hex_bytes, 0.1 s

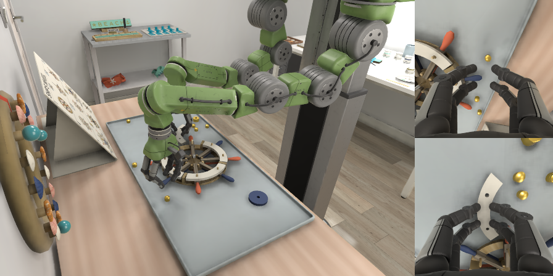R -99 604 999, 0 100 0, 100 0 2, 14, tips 18 -13 146, 18 17 146, -18 18 146, -18 -14 146. L -113 559 658, 0 100 0, -71 0 -71, 25, tips 19 21 146, 18 -20 147, -18 -20 147, -18 20 146. Base. Camera 630, 1 54 84, 100 -3 0

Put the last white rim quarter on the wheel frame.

800800800800800800FFF8008297F88007C77EA8007C97EA8008477E8800800800800800800CDB800800800800800800800800800800800800800800800
